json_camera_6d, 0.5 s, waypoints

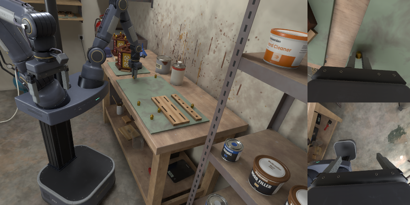R -355 -36 694, -10 85 51, -46 42 -79, 110. L -150 -204 1533, -10 85 51, 67 44 -60, 18. Base. Camera 1546, 10 -85 -51
{"right": {"position": [-0.355, -0.036, 0.694], "rotation": [0.885, 0.311, -0.347, -0.456, 0.419, -0.786], "gripper": 0.110}, "left": {"position": [-0.150, -0.204, 1.533], "rotation": [0.739, -0.283, 0.611, 0.666, 0.438, -0.603], "gripper": 0.018}, "base": [0.000, 0.000, 0.000]}

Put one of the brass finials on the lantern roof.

{"right": {"position": [-0.355, -0.036, 0.694], "rotation": [0.885, 0.310, -0.348, -0.456, 0.419, -0.785], "gripper": 0.110}, "left": {"position": [-0.150, -0.302, 1.507], "rotation": [0.697, -0.310, 0.647, 0.710, 0.421, -0.564], "gripper": 0.000}, "base": [0.000, 0.000, 0.000]}
